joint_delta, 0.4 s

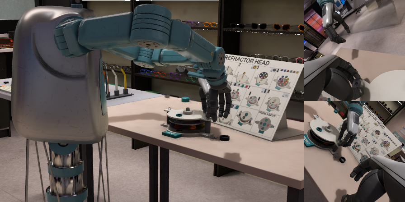R joints 112 53 -122 106 95 -32 -1, 499 -198 991, 0 0 -100, 64 77 0, 46, tips 15 16 124, 24 77 126, 7 77 125. L joints 70 22 -70 83 80 -62 -25, 513 12 949, 1 0 -100, -22 97 0, 17, tips 16 -31 124, 24 -64 125, 6 -63 125. Torso joints 342. Base. Camera 123 -1590 1340, 11 97 -21, 99 -12 0

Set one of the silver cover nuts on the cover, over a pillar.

R500500500500500500499499t500500500i500501500m500500500 L502493502486520491462504t500502500i500497500m500498500
